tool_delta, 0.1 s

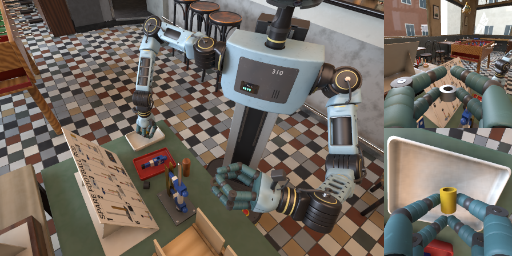R -194 806 768, 0 100 0, 65 0 76, 16, tips 18 -16 131, 19 17 131, -19 5 131, -19 -7 130. L 79 451 287, -94 0 33, 33 0 94, 4, tips 19 11 129, 19 -9 128, -19 -18 131, -19 19 131. Base. Camera 847, 2 70 71, 100 -3 0

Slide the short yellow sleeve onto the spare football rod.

R484493445500491500485t500508497i500487495m500488494r500511495 L471535498508500500499t500500500i500500500m500509497r500491497 B500500500
